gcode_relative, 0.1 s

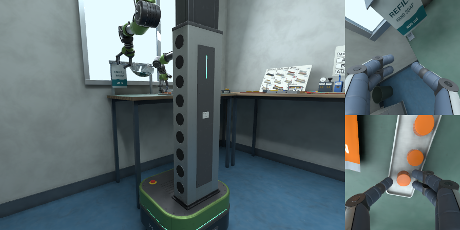R 425 -154 853, 0 0 -100, -31 95 0, 34, tips 0 -26 146, 12 25 147, -12 25 147. L 465 182 1046, 73 15 -66, -39 -70 -59, 32, tips 0 25 146, 12 -24 147, -12 -24 147. Base. Camera -779 665 864, 79 -59 -15, -60 -80 -1

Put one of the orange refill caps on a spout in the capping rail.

T1 G91 G1 X0.0 Y0.0 Z0.0 A0.0 B0.0 C0.0 S34.1
T2 G91 G1 X0.0 Y0.0 Z0.0 A0.0 B0.0 C0.0 S31.3
